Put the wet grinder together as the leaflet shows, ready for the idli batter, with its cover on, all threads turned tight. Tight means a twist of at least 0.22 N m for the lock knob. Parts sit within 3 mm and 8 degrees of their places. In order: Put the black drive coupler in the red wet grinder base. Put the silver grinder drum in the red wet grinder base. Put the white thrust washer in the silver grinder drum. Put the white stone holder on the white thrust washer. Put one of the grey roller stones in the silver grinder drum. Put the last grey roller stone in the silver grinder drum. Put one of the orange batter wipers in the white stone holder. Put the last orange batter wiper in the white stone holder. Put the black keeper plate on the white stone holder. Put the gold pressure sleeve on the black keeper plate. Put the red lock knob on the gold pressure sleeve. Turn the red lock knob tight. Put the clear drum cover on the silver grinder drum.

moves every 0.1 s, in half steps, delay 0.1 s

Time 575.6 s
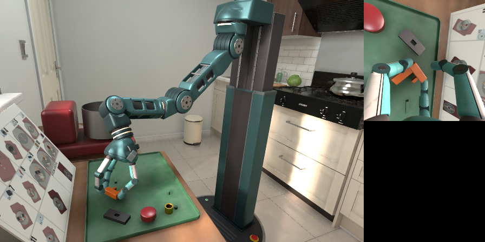C518 R450597380474587458403475507048t500463652i521512649m468518652e498545449

hold
hold
hold
R501488503502512496500
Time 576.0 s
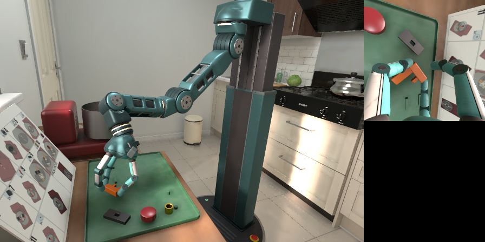C518 R450596380474587458403475507048t500463652i521512649m468518652e498545449

R500478504503524493500
R502474510506544487500
R501478516509560482500
R503484521509572482500
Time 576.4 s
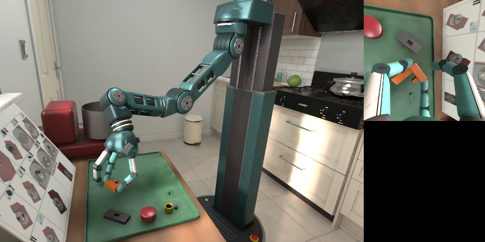C518 R450592382471590467406481529048t500463652i521512649m468518652e499546449

R502490523510576485500
R503496526510578489500
R502500528507578495500
R502506528507580499500
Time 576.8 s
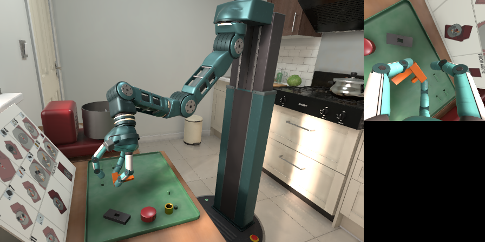C518 R451590388469594490433486573048t500463652i521512649m468518652e504551450

R503508526508578502500
R501512525507578508500
R503518526506578512500
R502522523506574514500
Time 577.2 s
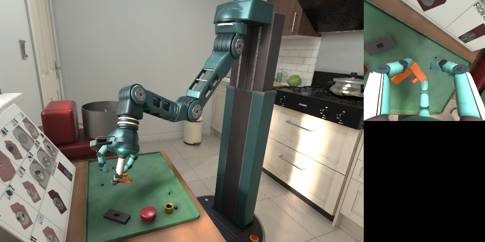C518 R451592394467593513484480597048t500463652i521512649m468518652e510555450

R501526521506568516500
R502532514506554516500
R502536510503536512500
R499532506503518508500
